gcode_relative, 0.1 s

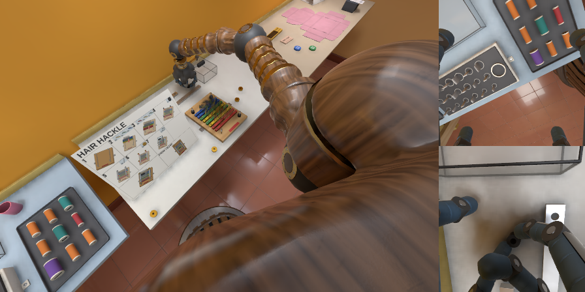R 916 -350 19, 22 -13 -97, -83 50 -26, 29, tips 0 -75 179, 19 -1 179, 0 -26 114, -16 2 179. L 413 621 336, 0 0 -100, 50 -87 0, 195, tips 0 110 179, 110 0 179, 0 -110 179, -110 0 179. Base. Camera 90 -35 766, 40 -27 -88, -56 -83 0

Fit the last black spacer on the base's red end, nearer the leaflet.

T1 G91 G1 X0.0 Y0.0 Z0.0 A0.0 B0.0 C0.0 S29.8
T1 M100 (index) -1.7 0.8 -0.8
T1 M100 (ring) -1.4 -1.8 0.2
